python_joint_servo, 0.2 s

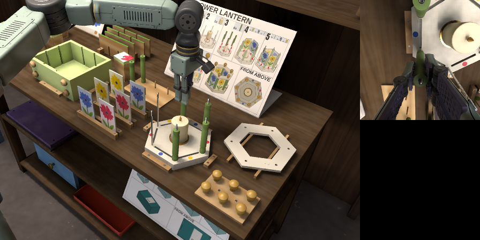R joints -5 100 89 89 80 91 29, 652 -360 123, 0 0 -100, -92 40 0, 15. Torso joints 619. Camera -140 -526 701, 75 17 -64, 25 -97 4
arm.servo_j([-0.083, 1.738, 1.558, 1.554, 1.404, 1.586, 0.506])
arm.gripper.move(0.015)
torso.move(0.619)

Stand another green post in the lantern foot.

arm.servo_j([-0.085, 1.725, 1.571, 1.561, 1.418, 1.569, 0.503])
arm.gripper.move(0.000)
